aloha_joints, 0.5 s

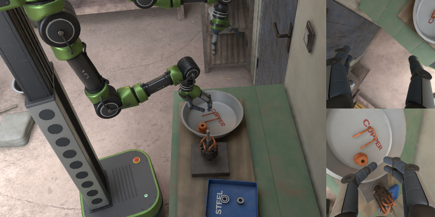R joints -5 2 97 3 -107 28, 530 -209 139, 48 -20 -85, 80 -31 52, 14, tips 0 -17 145, 12 15 146, -12 14 146. L joints -13 57 29 18 -106 26, 734 41 255, 26 -6 -96, -94 -25 -24, 126, tips 0 75 145, 12 -74 147, -12 -74 147. Torso joints 780. Base. Camera 226 -1173 1232, 9 69 -72, 95 -26 -14
[-0.222, 0.995, 0.510, 0.308, -1.856, 0.459, 1.00, 0.000, 0.075, 0.145, 0.012, -0.074, 0.147, -0.012, -0.074, 0.147, -0.089, 0.040, 1.697, 0.061, -1.872, 0.482, 0.11, 0.000, -0.017, 0.145, 0.012, 0.015, 0.146, -0.012, 0.014, 0.146, 0.780, 0.000, 0.000, 0.000]

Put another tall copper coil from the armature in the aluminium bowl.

[-0.222, 0.997, 0.505, 0.308, -1.853, 0.458, 1.00, 0.000, 0.075, 0.145, 0.012, -0.074, 0.147, -0.012, -0.074, 0.147, -0.033, -0.160, 2.012, -0.039, -1.827, 0.787, 0.06, 0.000, -0.013, 0.145, 0.012, 0.012, 0.146, -0.012, 0.012, 0.146, 0.780, 0.000, 0.000, 0.000]
